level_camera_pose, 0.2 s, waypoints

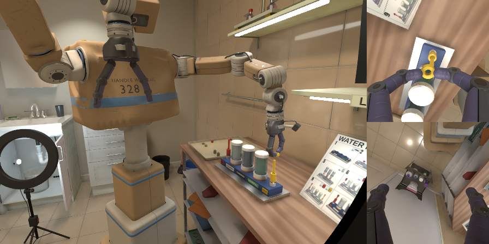R -151 51 515, 0 100 0, 71 0 70, 126, tips 0 -74 146, 0 74 147. L 362 307 734, 11 99 0, -74 8 -67, 16, tips 0 17 130, 0 -16 130. Base. Camera 1286, 0 22 98, 100 2 0
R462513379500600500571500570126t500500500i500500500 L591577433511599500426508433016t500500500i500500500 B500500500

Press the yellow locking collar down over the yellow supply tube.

L590578433503600501424503435001t500496498i500508496
